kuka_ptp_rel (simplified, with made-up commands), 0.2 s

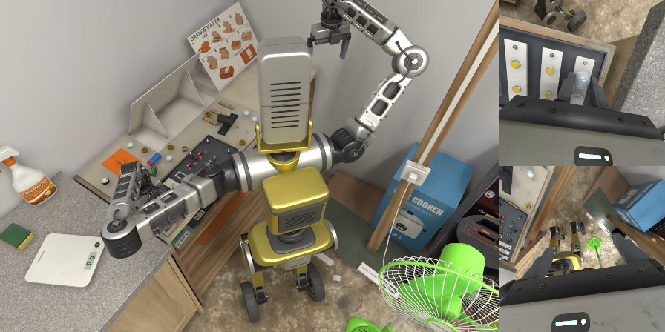R joints 164 43 -122 89 -39 115 -137, 317 -250 438, 0 0 -100, 0 -100 0, 110. L joints 70 125 -84 132 -80 82 -134, 150 434 65, -16 -13 -98, -64 77 0, 29. Torso joints 379. Base. Camera -552 229 1088, 61 -13 -78, -27 -96 -6

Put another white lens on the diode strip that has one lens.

L: PTP_REL {A1 -0.33, A2 -0.60, A3 -0.83, A4 -0.66, A5 -0.38, A6 -0.59, A7 -0.25}
L: GRIP(0.0)
